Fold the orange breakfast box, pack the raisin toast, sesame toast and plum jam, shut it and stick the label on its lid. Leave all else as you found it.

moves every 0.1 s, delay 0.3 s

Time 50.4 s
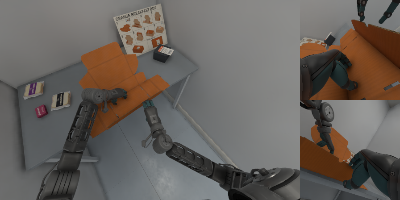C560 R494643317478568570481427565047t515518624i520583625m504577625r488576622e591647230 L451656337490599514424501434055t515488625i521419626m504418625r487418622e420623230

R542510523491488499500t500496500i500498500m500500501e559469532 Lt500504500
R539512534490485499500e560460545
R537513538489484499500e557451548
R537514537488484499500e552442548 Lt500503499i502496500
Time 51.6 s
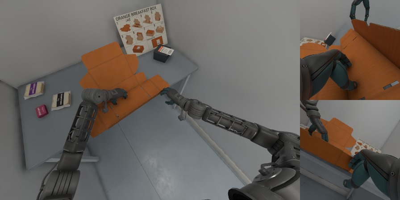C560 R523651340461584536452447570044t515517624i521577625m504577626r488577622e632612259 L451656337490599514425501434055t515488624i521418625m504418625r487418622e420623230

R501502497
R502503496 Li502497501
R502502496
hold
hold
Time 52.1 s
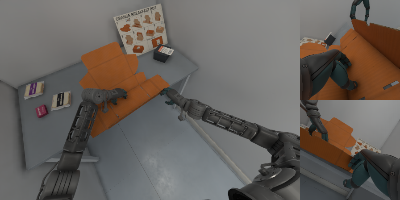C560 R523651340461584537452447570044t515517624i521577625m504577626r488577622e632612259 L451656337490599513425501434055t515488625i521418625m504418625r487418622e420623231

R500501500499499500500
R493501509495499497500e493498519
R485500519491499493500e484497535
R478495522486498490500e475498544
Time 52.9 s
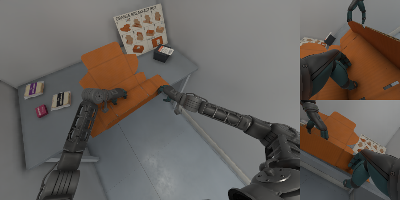C560 R517651346469592523446463576044t515517624i521576625m504577626r488577622e623612274 L451656337490599514425501434055t515488625i521418626m504418625r487418622e420623231

R471493485492498493500i501502501
R479498478 Lt500500501i502496500
R485501474500500500500i501502501 Lt500498500
R492504473502501502500i501502500 Lt500497500i502497500
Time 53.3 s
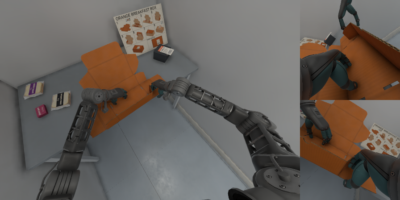C560 R506646346484599502440489579044t515517624i520575625m504577626r488577622e607616285 L451656337490599514424502435057t515491624i521418626m504418625r487418622e420623230

R497506473504501504500
R502509475505501505500
R505510479506501505500i501499500 Lt500497501
R506510483506500505500i501498500 Li502499501
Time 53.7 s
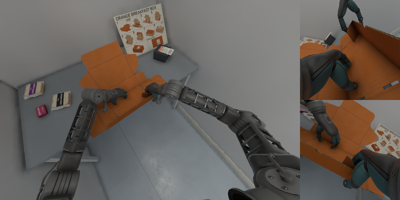C560 R500646337484599503440488579045t515517624i521578626m504577626r488577622e607620283 L451656337490599514425501434057t515490624i521417625m504418625r487418622e420623230

R505508486506500504500 Lt500496501
R504506490504500503500i500497499
Li502499501
R501500501498500499500i499497499m500499499 Lt500495500
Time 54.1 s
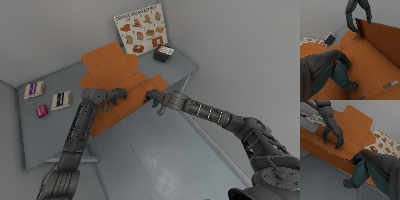C560 R500649330477597511442477578046t515517624i522579626m504577626r488577622e613621276 L451656337490599513425501434057t515490625i521417625m504418625r487418622e420623231

R499496509495500496500
R497493516492499494500
R497491520491499493500 Lt501495499
R496492520492499494500 Li502500500
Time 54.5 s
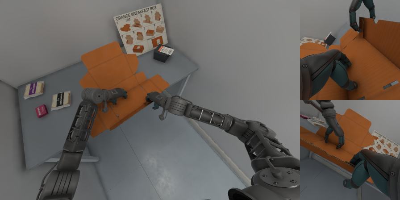C560 R501650330476596512442476578045t515517624i521577625m504577625r488577622e612621277 L451656337490599513425501434057t515490625i521417625m504418625r487418622e420623231

R496496519495499495500i500499501 Lt501495499
R496500517497499497500 Li502500501
R497502516i500500501
R497503514i500501500 Lt501497500i502501501
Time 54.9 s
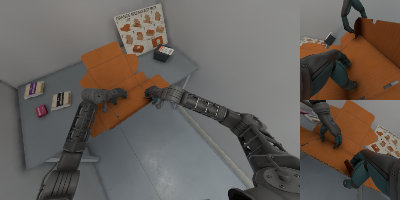C560 R499647338485599501440490579044t515517624i521576625m504577625r488577622e604619285 L451656337490599514425501434055t515487624i521417625m504418625r487418622e420623230

R498504512t499500501
R499503507 Lt501499501
Rt499503501 Lt501500501
R502502497t499502500 Lt501501501i501501501
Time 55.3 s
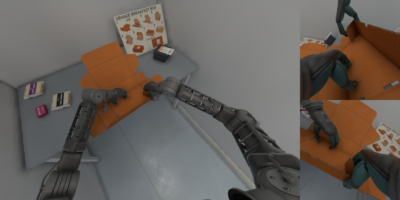C560 R497647344487599500439492579046t516515624i521576626m504577625r488577622e600619287 L451656337490599514425502434052t515486624i521418625m504418625r487418622e420623230

R504502495t500507499i500497500r500494500
R505503494t500511498i500494499m500498500 Lt501502500
R505503494t500510498i500494499
R507501497m500497500r500497500 Lt501502500
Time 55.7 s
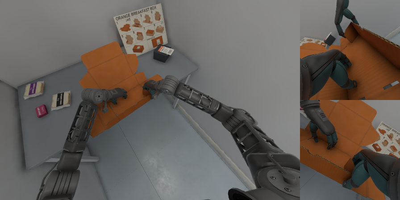C560 R497648346487599500439492579047t515514625i521577626m504577625r488577622e600619287 L451656337490599514425501434052t515486625i521418626m504418625r487418622e420623231

R510500500t499503500i500498500r500497500 Lt501502500i502499500
R514499503t499501500r500497500 Lt501503500
R515499503t499499500m500499500r500497500
R515499503 Lt501504500
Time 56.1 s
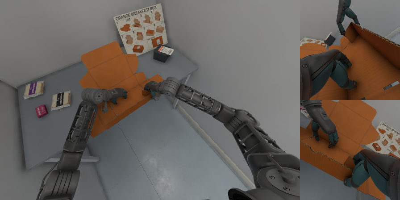C560 R499648345486599500439492579035t516522624i521571625m504574625r488571622e603619286 L451656337490599514424502435053t515486624i521419626m504418625r487418622e420623231

R514499503t500494501i500506501m500504501r500509500
R514499503
R514499503i500505500e511491499 Lt501504501
R510499501m500501500
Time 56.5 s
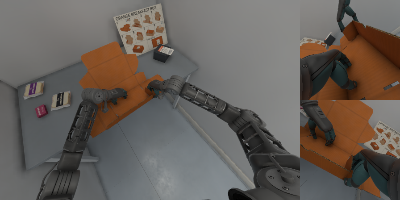C560 R505647347486599500439492579035t515522624i521571625m504573625r488568622e607617285 L451656337490599514424501434053t515487624i521419625m504418625r487418622e420623231

R506500499 Lt501505501i502498501
hold
Lt501505500
Lt501506500
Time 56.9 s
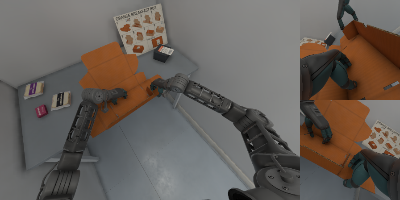C560 R509646349486599500439492579045t515517625i521576625m504577626r488577622e610614285 L451656337490599514425501434053t515487625i521419625m504418625r487418622e420623231

R500501505497500502500
R500500527490499508500
R500497549483499515500 Li502497500
R500495560481499518500 Lt502506500
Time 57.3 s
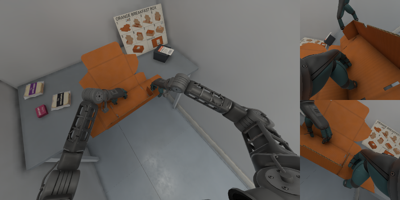C560 R509646348486599500439492579045t515517625i521577625m504577626r488577622e610614285 L451656337490599514424501434054t515488625i521419626m504418625r487418622e420623231

R497496559481500520500
R490498555484503522500
R484500552488506524500
R481503545492508523500 Lt501503500
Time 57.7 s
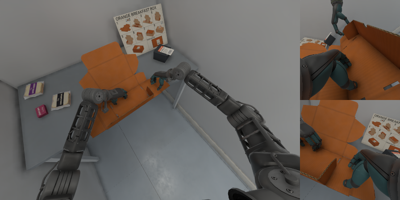C560 R508645367468592478439497579045t515517625i521577625m504577626r488577622e597614293 L451656337490599514425501434056t515489624i521419625m504418625r487418622e420623231

R481504539493509522500 Li502497501
R483505531495508518500 Lt501502500
R487505524496506513500 Lt501501500
R491506518498505509500
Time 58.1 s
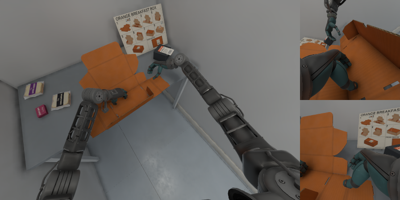C560 R500643388439572468446491584045t515517625i521577625m504577626r488577622e575612300 L451656337490599513425501434057t516491624i521418625m504418625r487418622e420623231

R494505511498504505500e465459515
R496505503499502502500e473461511 Lt501500500
R498503497e485476507 Lt500499500
Re495492503
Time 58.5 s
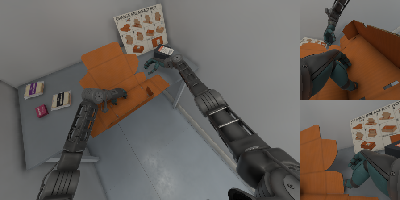C560 R494643398424557470455486588045t515517625i521577625m504577626r488577622e559599306 L451656337490599514424501434057t516490624i521418625m504418625r487418622e420623230

Li502498501
Lt500499500
hold
Lt500498500
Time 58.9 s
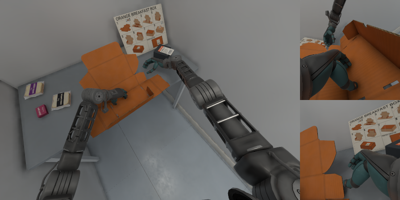C560 R493644398423557470456486589045t515517625i521577625m504577626r488577622e555593308 L451656337490599514425501434057t515490624i521418625m504418625r487418622e420623230

hold
Li502499501
R502501499 Lt499497501
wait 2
Lt499497500i502499500
hold
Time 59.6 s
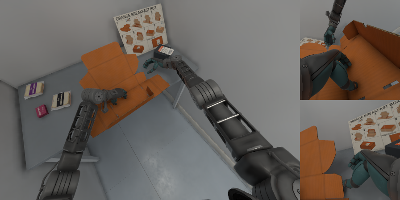C560 R493644398423557470456487589045t515517625i521577625m504577626r488577622e556594308 L451656337490599514425502434056t515490625i521418626m504418625r487418622e420623230

hold
R502503501501503502500e514527492 Lt499496499i502500500
R501503500502505504500
R503504498502507505500
R501502499503507505500 Lt500497500
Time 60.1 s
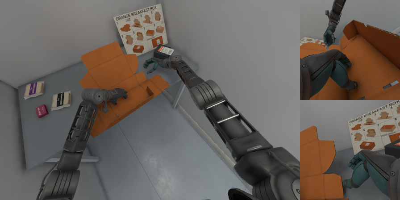C560 R493644399422556472457486589045t515517625i521577625m504577626r488577622e557597307 L451656337490599513425501434056t515489625i521417625m504418625r487418622e420623230

R501502501503507505500
R501503500503507505500 Li502501501
R500504501503508505500
R494508509504510506500 Lt501498500
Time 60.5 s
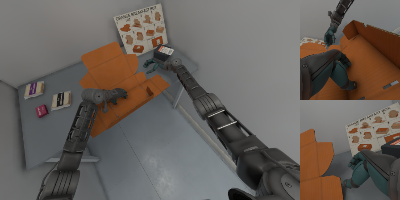C560 R493644400417552481466480592045t515517625i521577625m504577626r488577622e564611301 L451656337490599514425501434055t514488624i521417625m504418625r487418622e420623230

R485510515505512507500 Li502501501
R479509505503509505500
R478505488
R474503473
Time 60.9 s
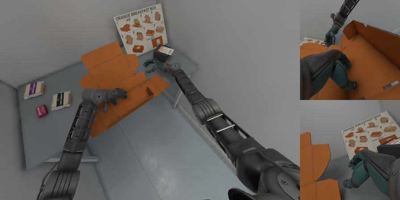C560 R490646404411545495481472594045t515517625i521577625m504577626r488577622e560613299 L451656337490599514425502434055t514488624i521418625m504418625r487418622e420623230

R469500466 Lt501498501
R471497464e515526480
R481494466e521520484
R497493472
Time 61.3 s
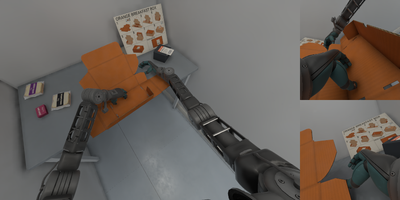C560 R479647397410544499485471594045t515517625i521577625m504577626r488577622e560623292 L451656337490599514425502434055t514488624i521418625m504418625r487418622e420623230

R507492477 Lt502499500
R511495482t500500499
R511497486t501499499
R511502497499497497500
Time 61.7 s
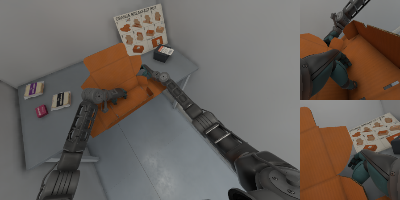C560 R476644386410544499485471594044t514517625i521577625m504577626r488577622e569629287 L451656337490599514425501434054t515488625i521418626m504418625r487418622e420623230

R512505509499493493500t502497500 Li501500500
R514507522498489490500 Lr500499500
R515507526498488489500 Li501501500
R511505517499492492500
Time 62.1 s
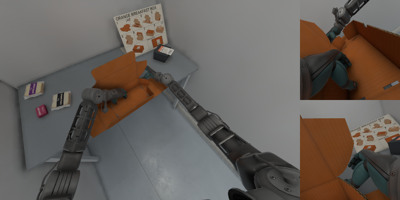C560 R480644385412548495479472594044t515517624i521577625m504577626r488577622e573628287 L451656337490599514424501435054t514487625i521418626m504418625r487418622e420623231

R506503505t499500501 Lt503499500
hold
hold
Rt500501500
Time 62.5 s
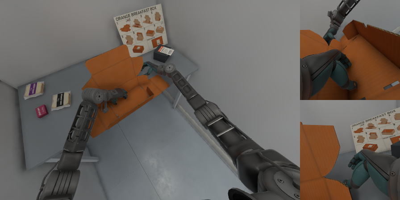C560 R484646392419556484466476591046t516516624i521577625m504577626r488577622e568619296 L451656337490599513424501435055t515488625i521418625m504418625r487417622e420623230

R505500493497499499500
R510498483493497499500 Li501501501
R512497474490495500500
R507498468489494501500
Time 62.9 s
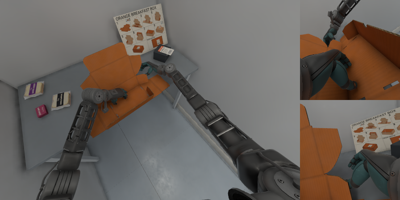C560 R484646392419557484466478591045t515517625i521577625m504577626r488577622e569619296 L451656337490599513424501435055t514488624i521418625m504418625r487417622e420623231

R497498468488494502500 Lt504499499
R488500471487494503500t500499500
R480502476487495504500 Lt504499500
R474503482489496505500t502497500 Li502500501
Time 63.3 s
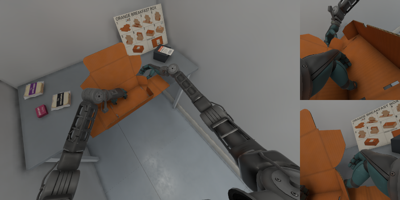C560 R486644381420553470460490591043t514519624i521577625m504577626r488577622e576622293 L451656337490599514424501435055t515488624i521418625m504418625r487417622e420623231

R472504490492498505500t502497500
R474505497494499504500 Lt502500500
R478506501497500502500 Lt501500501
R482507504499501501500
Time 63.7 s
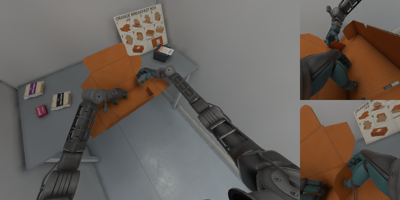C560 R477644374419542458455501589045t515516624i521577625m504577626r488577622e571623293 L451656337490599514424502435054t516488624i521419626m504418625r487417622e420623230

R485508506 L500516494
R485508507
R489506505500500500500 Lt500501500
R494504501t500501500
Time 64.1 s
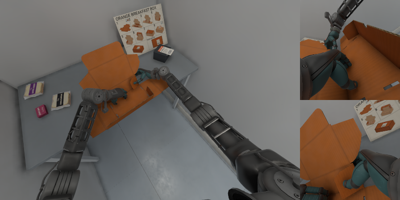C560 R469646376418539458455503589046t515515624i521577625m504577626r488577622e561620295 L451656337490599514424501434054t516488625i521419626m504418625r487417622e420623231

R500502498t500502500 Li502499500
R503500496t500503500
R508498493
R515496490t500504500 Lt499501500
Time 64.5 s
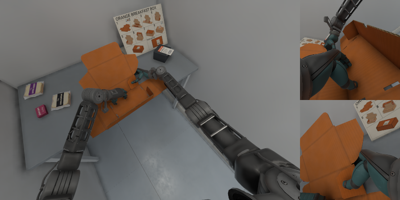C560 R466648378418538457455503589047t516514624i521577625m504577626r488577622e556617296 L451656337490599514425501434054t516488624i521419626m504418625r487417622e420623230

R520495488i500501501 Li502499501
R521496488e530511493
R519498486501500499500
R516501485503500498500t499501500
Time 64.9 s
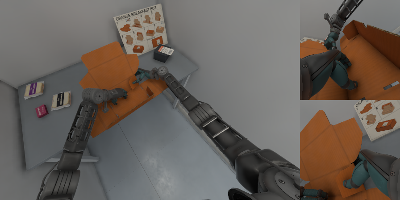C560 R471646375418539458455503589045t516517624i521577625m504577626r488577622e563621294 L451656337490599513425501434054t516487624i521418625m504418625r487417622e420623231

R514503484504500497500i500499499 Lt498502500
R513504484504500496500t499500500
R512504486504500497500t500499500 Li502498500
R509503490503500498500t500498500i500498500
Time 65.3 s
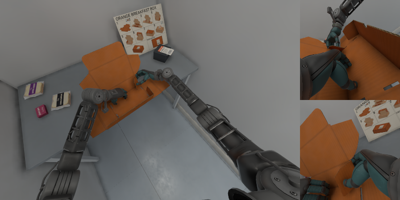C560 R477645370419542459455501589044t515519624i521578626m504577626r488577622e574625291 L451656337490599514425501434054t516488624i521419626m504418625r487417622e420623230

R505503494
R502503497i500498500
R500503499m500498499 Lt498502500i502498501
R498503501
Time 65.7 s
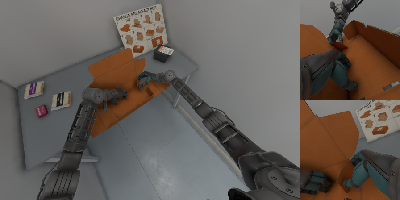C560 R480646367420547462455498590045t515517624i521577625m504578626r488578622e580626288 L451656337490599513425501434054t516488624i521418625m504418625r487417622e420623231

R497503502 Lt497502500
R497503503i500501500 Lt497502501
R499501504
R503500506501501499500m500501500
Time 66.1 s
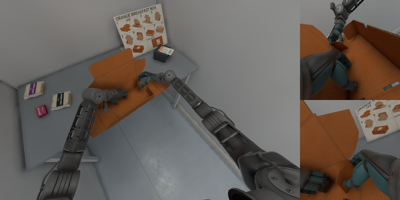C560 R479647368421547461455498589044t515517624i521576625m504576625r488578622e578626289 L451656337490599514425501434054t515488624i521419625m504418625r487417622e420623230

R506498507502501499500
R509498508503501499500 Lt499503500
R509497509503501499500
R510497509503502499500 Li503497501
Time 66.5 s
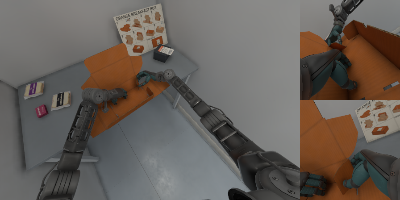C560 R480646371421548462456497590045t515517624i521577625m504577625r488577622e577625290 L451656337490599513425501434054t514488625i521419625m504418625r487417622e420623231

R510497509503502499500
R510498508503501499500 Lt499503499
R510498508502501499500
R510498509502501499500
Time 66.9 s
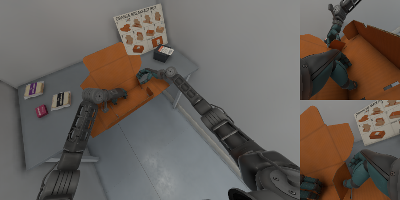C560 R483645375421550466458494590045t515517624i521577625m504577625r488577622e577624291 L451656337490599514425501434055t515488625i521419626m504418625r487417622e420623231

R508498506502501499500 Lt501499500i502497500
Lt501498500
R502501499 Lt501497500
hold
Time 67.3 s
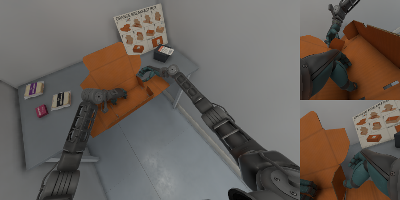C560 R487644380421552469459491591045t515517624i521577625m504577625r488577622e577622293 L451656337491599514425502434058t514491624i521418626m504418625r487417622e420623230

Lt502497501
R504500497501499499500 L501513493497499501500t501493501i501504501m500505501r500505500
R516495496506491497500 L497500485495491497500t501494500i500505500
R528490494511483494500 L491487475494483493500m500504500
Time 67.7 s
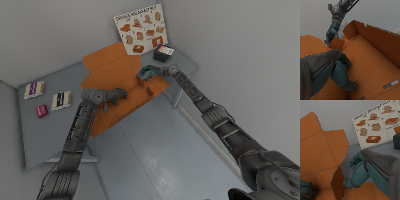C560 R487644380421553469459491591045t515517624i521577625m504577625r488577622e577622293 L451656337490599514425502434057t514490624i521417625m504418625r487417622e420623230

R531486493515479493500 L483484468497476492500t502497500
R524484492516478493500 L477489468501474493500t501493499i499503500m500503499
R515484490517478493500 L473498466502473493500t502479496i499511499m500506499
R508485488517478493500 L473500465503473493500t500501500i500501500m500499500
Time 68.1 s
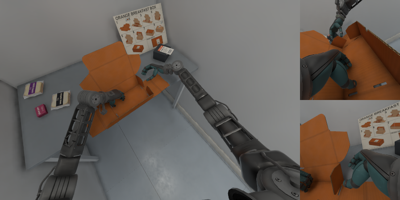C560 R495640378431562463442483580045t515517624i521577625m504577625r488577622e580618296 L447652329496600507439503421046t515484624i521422625m504423625r487422622e416626224

R503485486517478493500 L474501465503473494500
R501485486518479493500 L475501465503473494500
R501485486518479493500 L474501466503473494500m500499500
R501485486518479493500 L475502465503473494500
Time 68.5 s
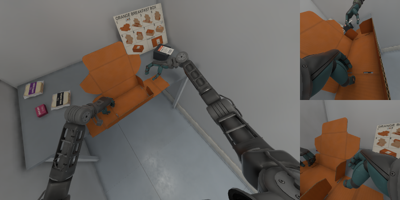C560 R501635373450577461419474553045t515517624i521577625m504577625r488577622e580613299 L437651316501599511474511404039t515478624i521425625m504424625r487422622e412634205

R501486486517479493500 L478502464504473495500
R500486486517479493500 L485503464506473496500e522515455
R498487484517479493500 L502506462510475500500
R495488482518479493500e502490505 L520509461513478504500
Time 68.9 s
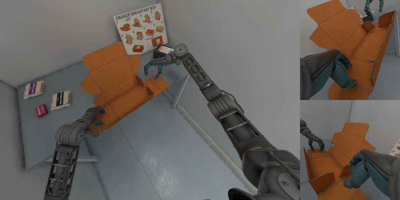C560 R502629368468590471406473521045t515517624i521577625m504577625r488577622e581608302 L427651302504598517512516402045t515483624i521423625m504423625r487422622e414639186

R487494479517480494500 L532509461515480506500
R478498477515481495500 L535509463516482507500
R468502475514482495500 L534508466516483508500
R463504474513483496500 L532508467514483508500e561490453
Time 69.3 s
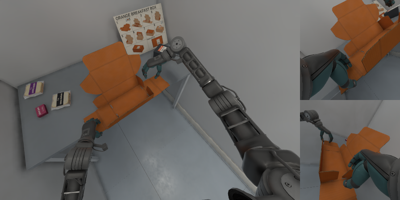C560 R500625362483598487402482487045t515517624i521577625m504577625r488577622e581605304 L431654287494594533542533415045t515483624i521423625m504423625r487422622e431645165

R461506473513484496500 L529507472512486507500e539487465
R458507471514483496500 L518504484508492504500e515491481
R459506473513483496500
R473503483508489498500 L498500501
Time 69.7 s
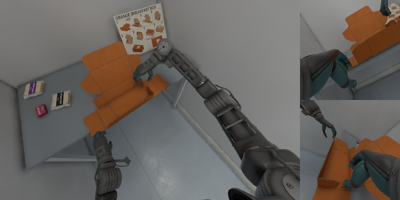C560 R487627352491600503408493462045t515517624i521577625m504577625r488577622e574605305 L443656274476585548555552435045t515483624i521423625m504423625r487422622e453643146

R491501495
hold
hold
hold
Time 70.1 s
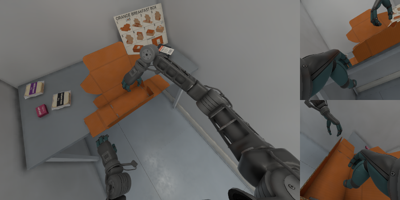C560 R476628345493599514415502447045t515517624i521577625m504577625r488577622e567605305 L445656273474583550556555438045t515483624i521423625m504423625r487422622e455642144

hold
hold
R499499502 L500499501
L499499501
